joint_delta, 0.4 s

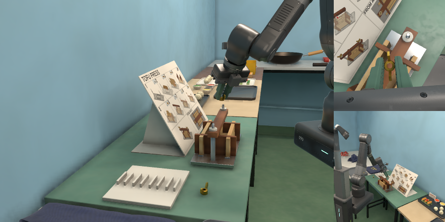R joints -2 25 118 -49 42 -57, 437 -141 182, 11 -50 -86, -99 -14 -4, 17. Torso joints 491. Base. Camera 826 928 438, -18 -95 -26, -98 19 -3

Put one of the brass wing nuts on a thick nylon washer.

R599532492502498515483
